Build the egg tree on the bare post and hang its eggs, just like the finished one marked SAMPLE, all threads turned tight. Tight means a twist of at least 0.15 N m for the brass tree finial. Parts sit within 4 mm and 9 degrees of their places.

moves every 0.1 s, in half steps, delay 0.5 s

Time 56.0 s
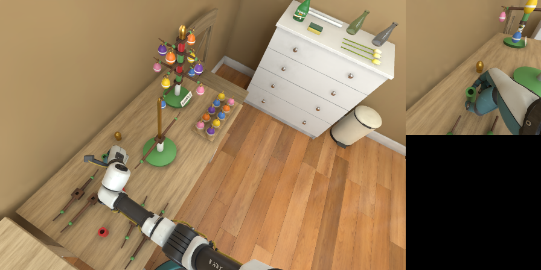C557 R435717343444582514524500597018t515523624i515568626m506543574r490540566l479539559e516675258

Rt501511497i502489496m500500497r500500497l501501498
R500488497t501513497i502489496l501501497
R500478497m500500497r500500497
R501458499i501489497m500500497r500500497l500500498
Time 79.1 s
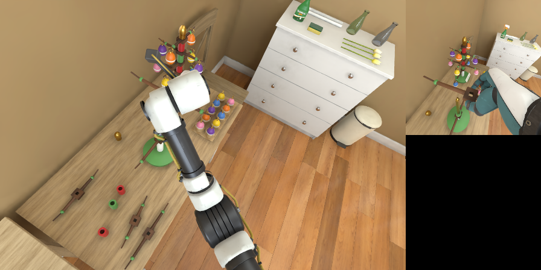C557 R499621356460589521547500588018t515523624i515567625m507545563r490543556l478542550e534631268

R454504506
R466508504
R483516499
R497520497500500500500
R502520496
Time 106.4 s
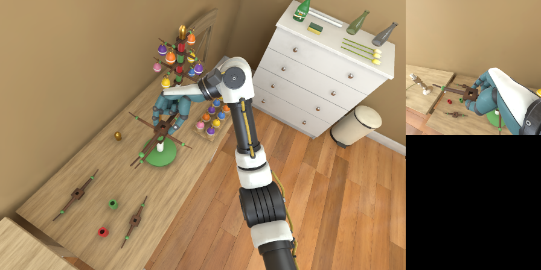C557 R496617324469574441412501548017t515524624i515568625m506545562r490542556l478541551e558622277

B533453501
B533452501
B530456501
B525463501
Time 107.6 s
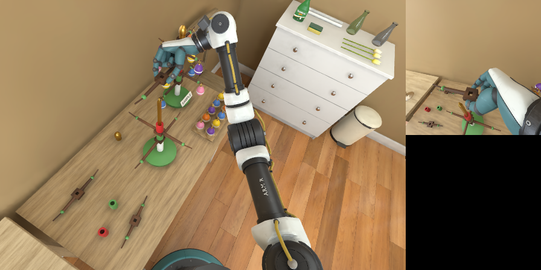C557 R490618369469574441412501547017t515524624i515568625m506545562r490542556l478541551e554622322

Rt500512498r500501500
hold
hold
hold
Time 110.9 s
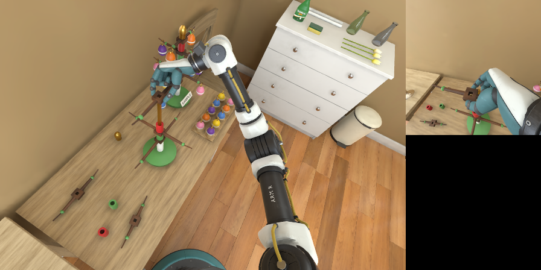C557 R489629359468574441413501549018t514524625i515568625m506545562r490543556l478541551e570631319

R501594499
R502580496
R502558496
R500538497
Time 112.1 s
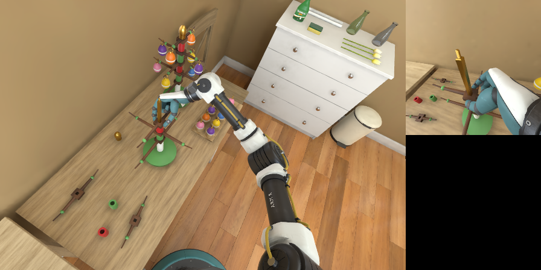C557 R489662359469574441412501548017t515524625i515568625m506545562r490543556l478541551e576640315

Rt501500500i500499500
Rt500498500i500502500
Rt500496500i500504500
Rt499491500i500510500m500499503r500499502l500499501
Rt500493500m500499506r500499504l501497503
Rt500496500i500505500l501498505
Rm500500506r500499506
Rm500500506r500499505l500500502
Rr500499504l500500502
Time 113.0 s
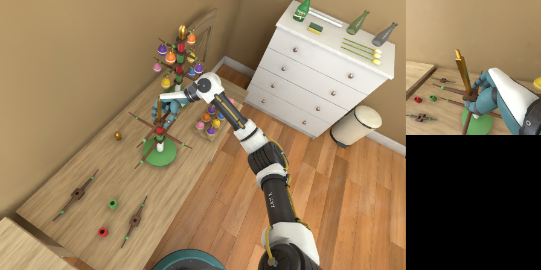C557 R489662359469574441412501548022t515521625i515571626m506545562r490543556l478541551e576640315

R503492500m500500503r500500502
R505484506r500500502l501500502
R509472516
R514462525l500500502
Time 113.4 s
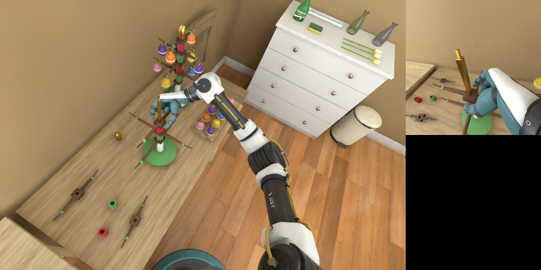C557 R489662359469574441412501548031t515515625i515578626m506544569r490541561l479539555e576640315

R504458531503498500500
R484458533506498500500
R453464528507496499500
R422470524511494498500
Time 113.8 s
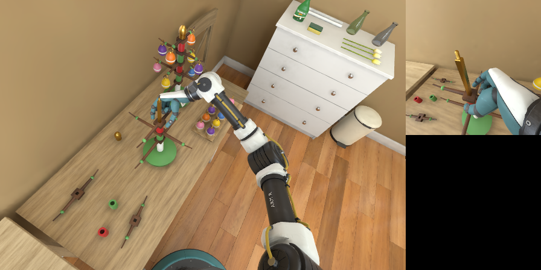C557 R490661360469574441412501548031t515515625i515578626m506544574r490541565l478539558e576640315

R398474508516492497500
R387476488519490494500
R395480463519492494500
R409484436519496494500
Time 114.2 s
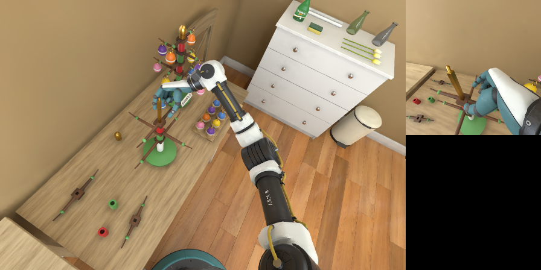C557 R490654366469575442412500547031t515515625i515578626m506544574r490541566l478539559e567638317

R431492414516500494500
R452496398510502494500
R467502388507502493500
R479504383505504493500
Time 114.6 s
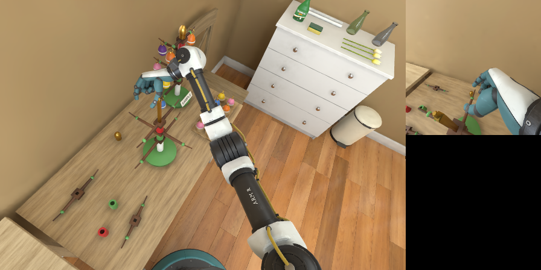C557 R472650370474581447409498542031t515515625i515578626m506544574r490541566l478539559e540633316

R486512382502504493500
R491520385500504494500
R492534389500504494500
R496548396500504497500
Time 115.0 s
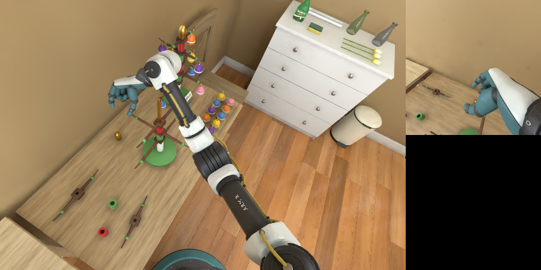C557 R456648355479587456409499541031t515515625i515578626m506544574r490541566l478539559e533642310

R497562403497504500500
R498574413496502501500
R500584425494502502500
R501594435493502504500
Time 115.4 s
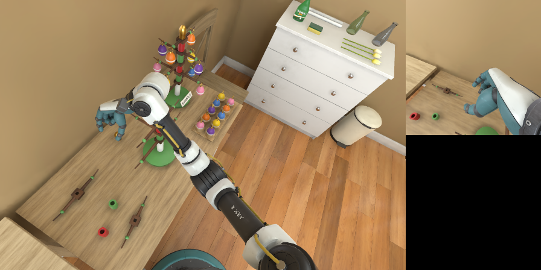C557 R452652330482589459410502544031t515515625i515578626m506544574r490541566l478539559e533660298

R502600445493502507500
R503602455493502507500
R504602462491502508500
R505598469494502508500
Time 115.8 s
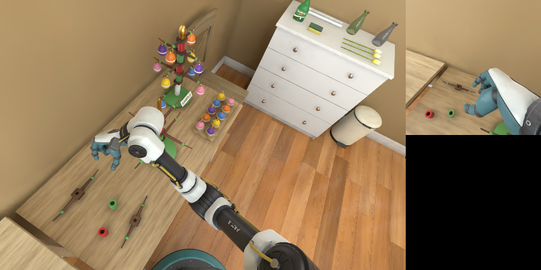C557 R451664313481589458412503546031t515515625i515578626m506544574r490541566l478539559e534671287

R504578478495502507500
R504554486496502504500
R502528493497500503500
hold
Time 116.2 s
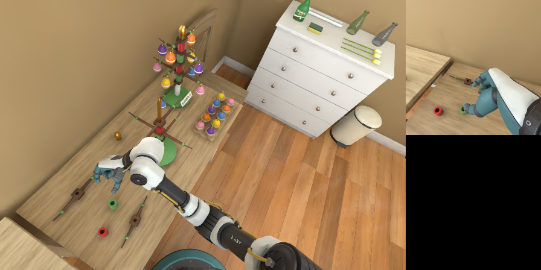C557 R451687301476585453412502548031t515515625i515578626m506544574r490541566l478539559e544683270

hold
hold
hold
hold
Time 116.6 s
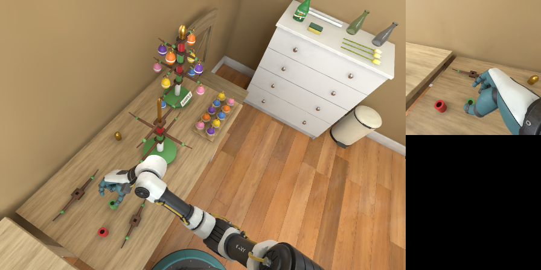C557 R452701297472582451413500549031t515515625i515578626m506544574r490541566l478539559e549686265

R500496500
hold
hold
hold
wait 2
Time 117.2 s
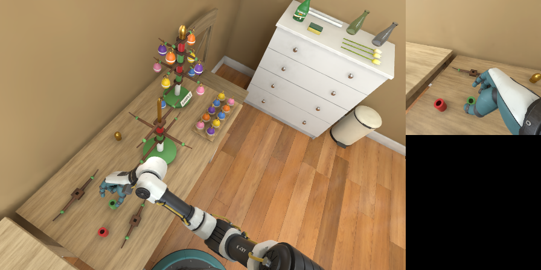C557 R452702297472582450413500548031t515515625i515578626m506544574r490541566l478539559e549686265

hold
R500504497
R500516497
R502532496500502500500
R502544496
R502548496
R500544497
R500534497
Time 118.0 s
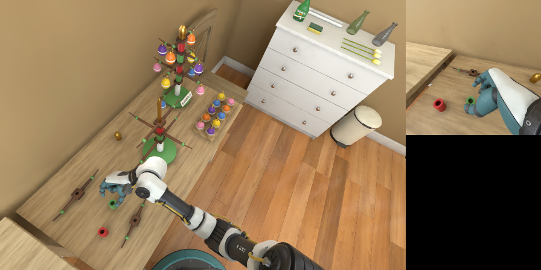C557 R452704297472582450412500548031t515515625i515578626m506544574r490541566l478539559e549686265

R500522497
R500510497
hold
hold
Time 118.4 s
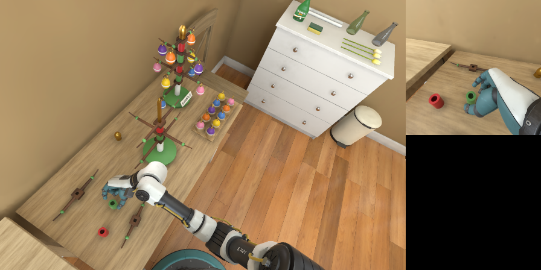C557 R452712297472582450413500549031t515515625i515578626m506544574r490541566l478539559e550687263

hold
Rt500506500i500494500
hold
Ri500493500
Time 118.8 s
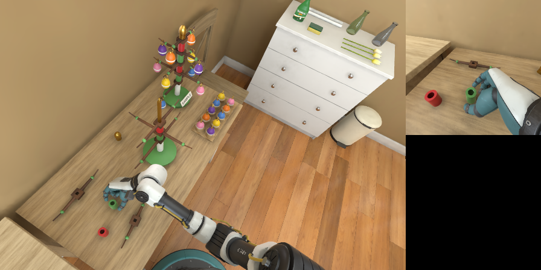C557 R452717297472582450413500549031t515515625i515578626m506544574r490541566l478539559e551687262

Rt500506500i500493500
Ri500493500
Rt500505500i500493500
Rt500506500i501493500
Rt500506500i501493500
Rt500503499i500496499
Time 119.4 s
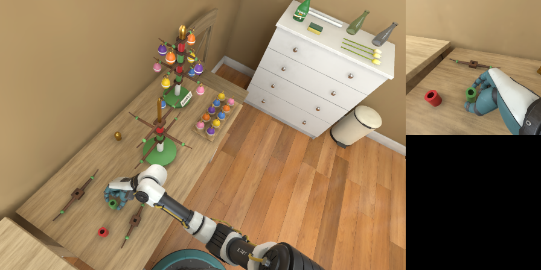C557 R452717297472582450413500549023t515520625i515573626m506544574r490541566l478539559e551687261

Rt500507498i501492498m500500499r500500499l501500499
Rt501512497i502488496m500500497r500500497l501501497
Rt501514496i502488496
R501490499t501515496i502486496m500500497r500500497l501500497
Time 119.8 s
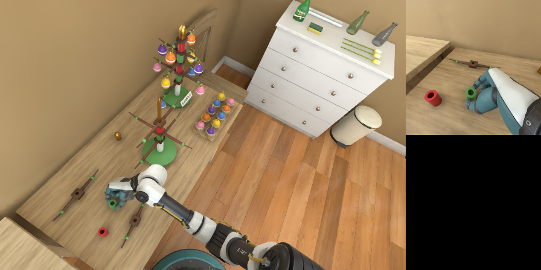C557 R452717297472582450413500549014t515526625i515565626m507544574r490541566l478539559e551687261

R500478497i502487496m500500497r500500497l501500498
R500460497t501514497m500500497l500500498
R500444494m500500497r500500497l500500498
R501432489501502501500
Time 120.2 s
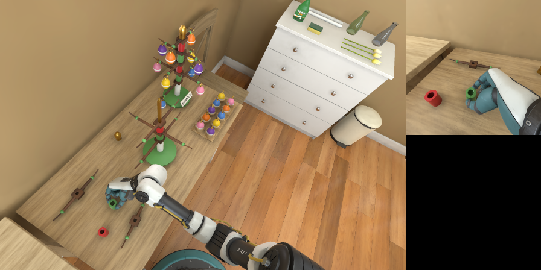C557 R452717297472582450413500549012t515526625i515563626m507544573r490541565l479539558e551687261

R501424477503506500500m500500497r500501497l500501498
R503418470503510500500
R505418472504512502500
R508414491504510502500m500500497r500501498l500501498
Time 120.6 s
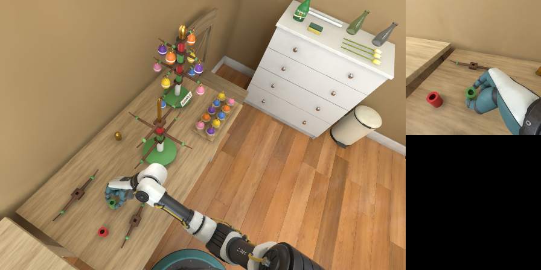C557 R452712297472582450413500549012t515527625i515563626m507544568r490540561l479540555e550687262

R513406518503506500500
R516400545501504499500
R518404559m500501499r499501499l500501500
R517406568
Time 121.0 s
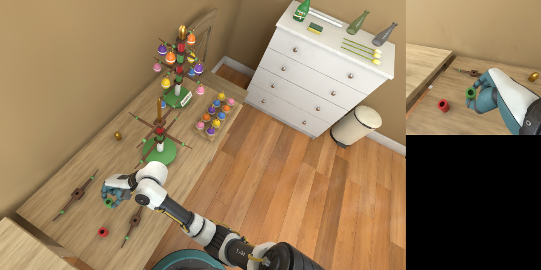C557 R452699294470583453415499553012t515527625i515563626m507544566r490541558l479540553e549688259

R518408572
R518412575497498500500
R518414578497496500500
R518416580
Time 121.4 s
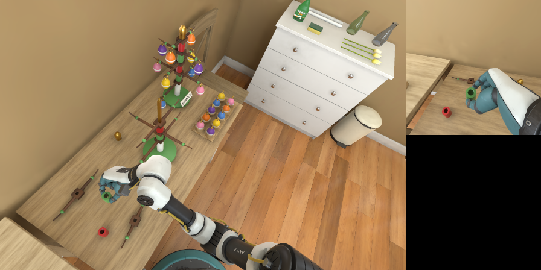C557 R454681296467584456418497557012t515527625i515563626m507544563r490542557l478541551e546685265

R518416580499496501500
R521420581
R522420582499496501500
R526422581
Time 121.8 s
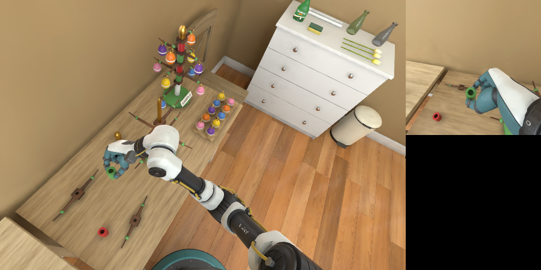C557 R459661313467583455418498557012t515527625i515563626m507545562r489543556l478542551e553669295

R531422580497496500500
R536424580
R542428580500496500500
R551434578
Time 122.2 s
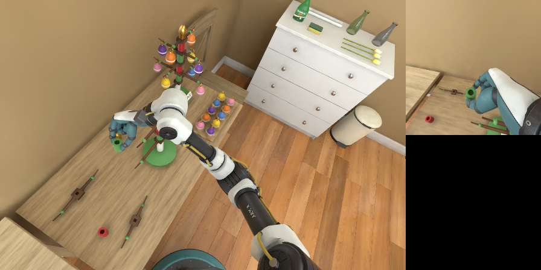C557 R463645330468583453416499555012t515527625i515563626m507545562r489543556l478542551e555653309

R559438576500496500500
R567448569
R573460558500496500500
R566474541
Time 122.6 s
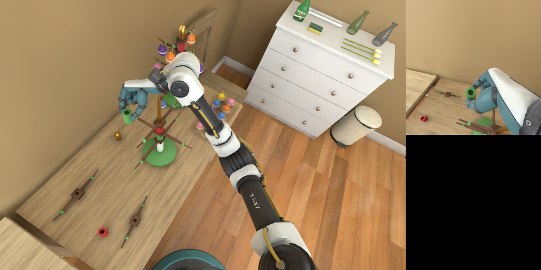C557 R469632345469582451415500553012t515527625i515563626m507545562r489543556l478542551e553643315

R550486523
R529492509
hold
hold
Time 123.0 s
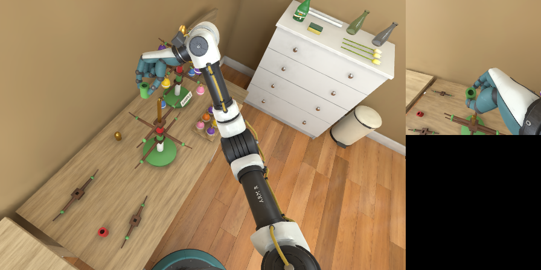C557 R482619362471582450414500550012t515527625i515563626m507545562r489543556l478542551e552627320

hold
hold
hold
hold
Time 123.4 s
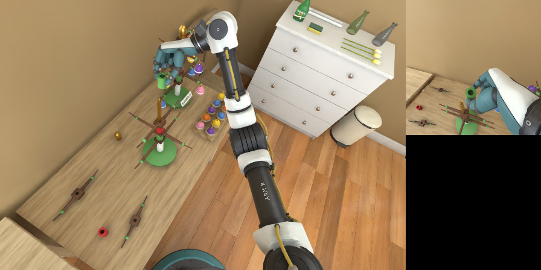C557 R491617367471582450413500550012t515527625i515563626m507545562r489543556l478542551e555624321

R503498495
hold
hold
hold
hold
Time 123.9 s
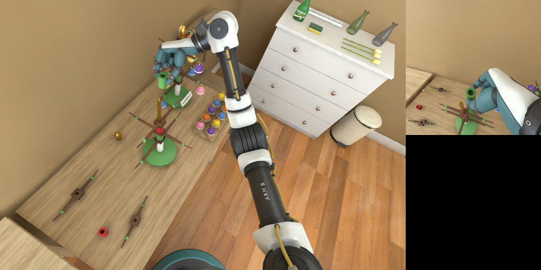C557 R491617367471582450413500550012t515527625i515563626m507545562r489543556l478542551e555624321

hold
Rt502514496
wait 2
R500496484
R497498473500498500500
R494500460
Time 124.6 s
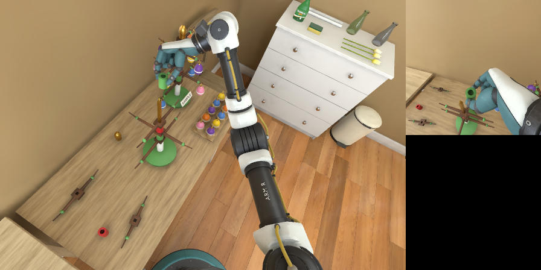C557 R491617367471582450413500550012t515527625i515563626m507545562r489543556l478542551e556624321

R493504456
R494512466
R497520479
R501526492
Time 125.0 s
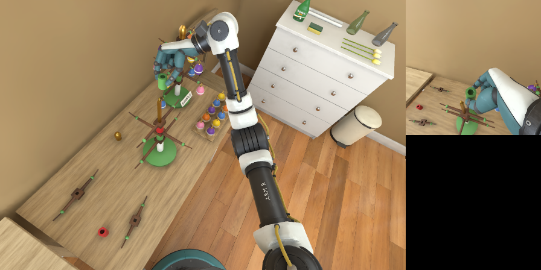C557 R491617366471582450413500550012t516527625i515563626m507545562r489543556l478542551e556625321

R502528496
R500528497
R500532497
R500548497
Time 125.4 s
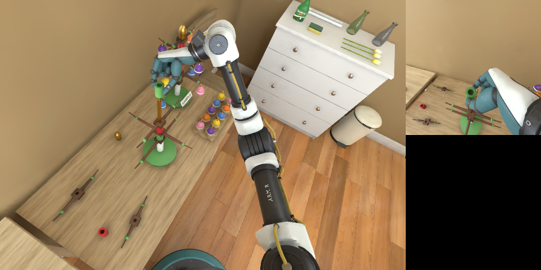C557 R489620359472582450413500549012t516527625i515563626m507545562r489543556l478542551e564629320

R503564497
R502582496
R502590496
R500582497
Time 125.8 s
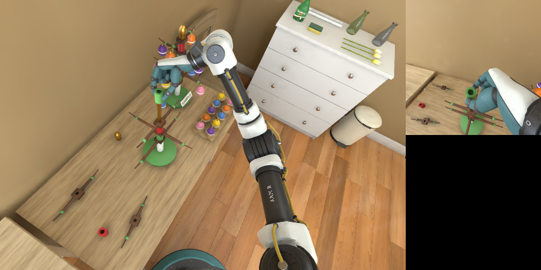C557 R489626359472582450413500549012t516527625i515563626m507545562r489543556l478542551e568630320

R501564499
R500540497
R502524496t500513497
hold
